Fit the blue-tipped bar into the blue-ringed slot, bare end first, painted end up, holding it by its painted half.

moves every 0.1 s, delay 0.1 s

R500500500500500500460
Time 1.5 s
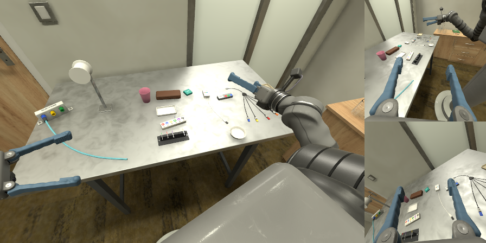C548 R559589385466520592588543523124e611618259 L428592301580530551549516414124e388623202

R497502500500500499460
R491506500499499498460
R483512499498498496500
R476518499497497494460
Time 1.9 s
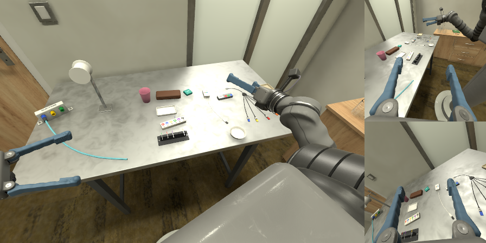C548 R558591385466521592588541523113e611618260 L428592301580530551549516414124e388623202

R467524499496497493460e490509514
R460529499495496491460e486513519
R454533499495495490460
R453534499495495489460
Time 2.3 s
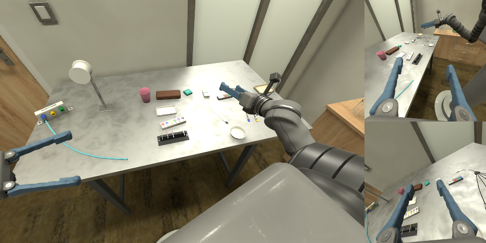C548 R546599385465528589591534525052e608621264 L428592301580530551549516414124e388623202

R452535499494495489470e481513526
R452535498494495489500e479513527
R452535498494495489500e476513527
R452535498494494489500e474513526
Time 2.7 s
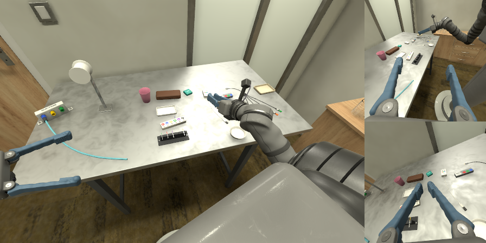C548 R529612384464538585593524528014e601626272 L428592301580530551549516414124e388623202

R452534499494494489500e470513526
R453535499494494489500e467513525
R452534498494495489500
R452534498494495489500
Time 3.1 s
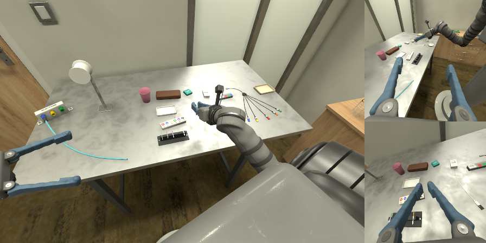C548 R512624384465549580593513533014e590631281 L428592301580530551549516414124e388623202

R456532498495495490500
R461528499495496491500e467508515
R468523499496496493500e471507511
R475518499497497494500
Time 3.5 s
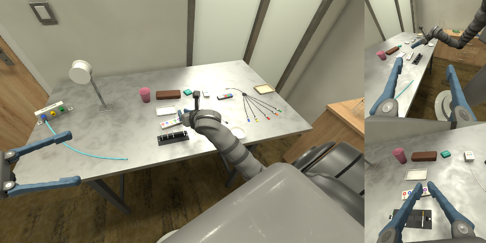C548 R497635383467558575593504537014e578635288 L428592301580530551549516414124e388623202

R482513499498498496500
R488509499498498497500
R492505500
hold
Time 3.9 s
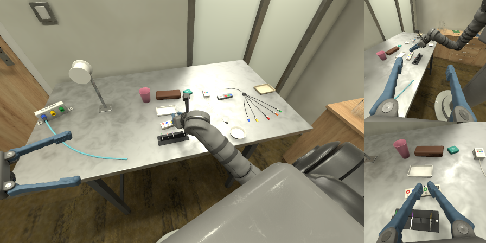C548 R491639383468561573592500540014e571637290 L428592301580530551549516414124e388623202

hold
hold
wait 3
R499506503
R497511506500501500500
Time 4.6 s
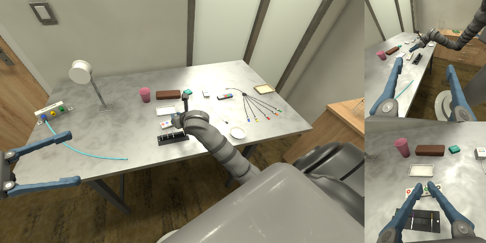C548 R490640383468562572592500540014e570637291 L428592301580530551549516414124e388623202

R496513508
R495511508
R497508506
R498506505
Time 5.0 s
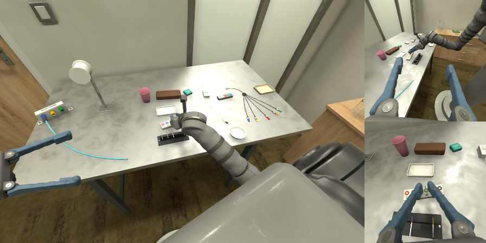C548 R489644386469562572592500540014e570636291 L428592301580530551549516414124e388623202

R499504504
R499503503
hold
hold
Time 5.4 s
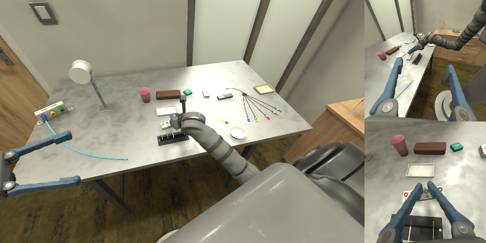C548 R488645387469562572592500540014e570636292 L428592301580530551549516414124e388623202

hold
hold
hold
hold
hold
hold
hold
hold
R500500499
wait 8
R500500499
hold
hold
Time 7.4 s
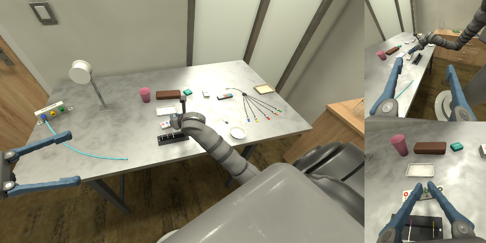C548 R488646387469562572592500540014e570636292 L428592301580530551549516414124e388623202

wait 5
R500500500500500500492
hold
hold
hold
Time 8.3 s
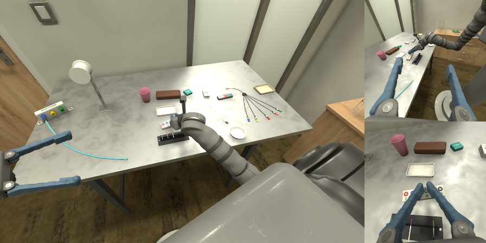C548 R488646387469562572592500540002e570636292 L428592301580530551549516414124e388623202

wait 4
R500499500
R500498500
R500496500
R500495500
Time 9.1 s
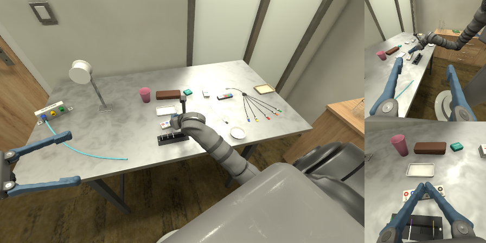C548 R488645387469562572592500540001e570636292 L428592301580530551549516414124e388623202

R500494500
R500494500
R500494500
R500495500
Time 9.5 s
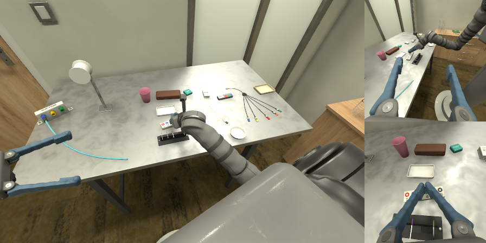C548 R488643387469562572592500540001e569636293 L428592301580530551549516414124e388623202

hold
hold
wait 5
Re506497505
Re519488518
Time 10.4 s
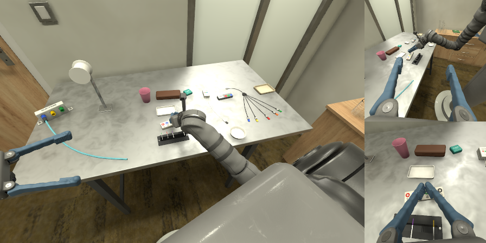C548 R488642387469562572592500540001e569636293 L428592301580530551549516414124e388623202

Re530479531
R500500500e535471538
R500500500e534467540
Re531464540
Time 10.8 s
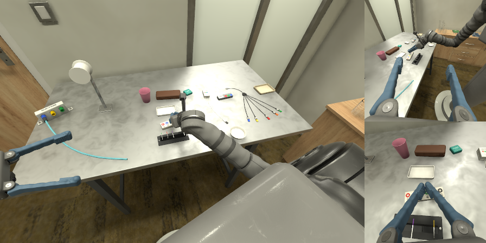C548 R488642387469561573592500539001e577630301 L428592301580530551549516414124e388623202

Re527463539
Re523462537
Re519461535
Re515461533
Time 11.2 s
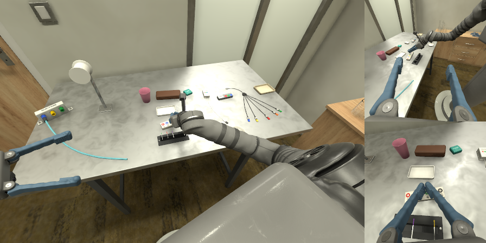C548 R488642387469561573592500539001e586618315 L428592301580530551549516414124e388623202

Re512461531
Re509462529
Re506463527
Re504464525
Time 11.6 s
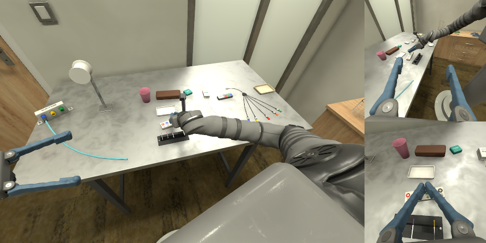C548 R488642387469561573592500539001e591605326 L428592301580530551549516414124e388623202

Re501466523
Re500467521
Re498468520
Re497468519
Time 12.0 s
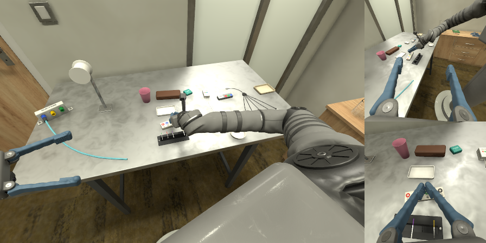C548 R488642387469561573592500539001e591593334 L428592301580530551549516414124e388623202

Re495469518
Re494470516
Re493470516
Re491470515
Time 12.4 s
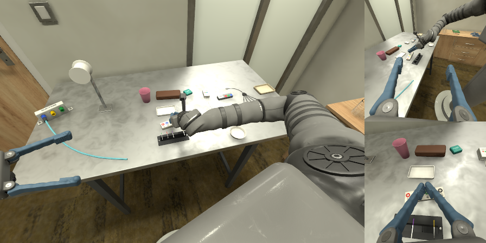C548 R488642387469561573592500539001e590582341 L428592301580530551549516414124e388623202

Re490470514
R500501500e488470514
Re487470513
Re485469513
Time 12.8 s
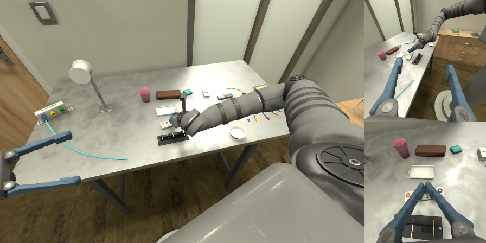C548 R488642387469561573592500540001e586572346 L428592301580530551549516414124e388623202

R500499500500499500500e487472511
R500499500500497499500e494480506
R499499499500494499500e502488501
R498498499499491499500
